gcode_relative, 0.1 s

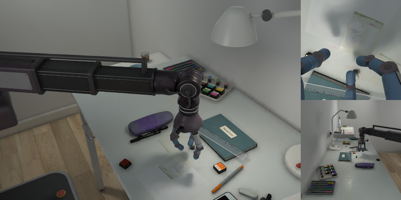R 633 -478 78, 0 0 -100, 0 100 0, 43, tips 0 -49 147, 17 10 147, -17 10 147. Camera 216 -1090 784, 35 74 -57, 89 -46 -5

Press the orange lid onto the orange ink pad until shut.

G91 G1 X15.6 Y-12.7 Z0.0 A0.0 B0.0 C0.0 S42.3
